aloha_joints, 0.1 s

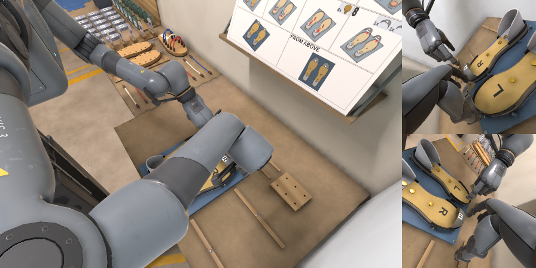R joints -2 84 -31 117 95 -36 -73, 422 -340 973, 24 -13 -96, 12 99 -10, 53, tips 16 -1 124, 28 94 125, 6 44 74, -13 40 66. L joints 22 9 -65 93 20 -52 -16, 413 -171 941, 22 0 -97, -11 99 -3, 41, tips 17 -9 124, 27 -88 125, 6 -45 63, -14 -43 56. Torso joints 860. Base. Camera 199 -577 1529, 27 54 -79, 86 -51 -6
[0.383, 0.160, -1.136, 1.626, 0.357, -0.916, -0.273, 0.43, 0.017, -0.009, 0.124, 0.027, -0.088, 0.125, 0.006, -0.045, 0.063, -0.014, -0.043, 0.056, -0.033, 1.471, -0.545, 2.042, 1.658, -0.631, -1.281, 0.56, 0.016, -0.001, 0.124, 0.028, 0.094, 0.125, 0.006, 0.044, 0.074, -0.013, 0.040, 0.066, 0.860, 0.000, 0.000, 0.000]

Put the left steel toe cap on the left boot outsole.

[0.386, 0.156, -1.137, 1.616, 0.359, -0.917, -0.274, 0.27, 0.020, -0.028, 0.122, 0.025, -0.068, 0.124, 0.006, -0.045, 0.063, -0.013, -0.043, 0.056, -0.034, 1.472, -0.544, 2.043, 1.659, -0.630, -1.281, 0.56, 0.016, -0.002, 0.123, 0.028, 0.094, 0.125, 0.006, 0.044, 0.074, -0.013, 0.040, 0.066, 0.860, 0.000, 0.000, 0.000]
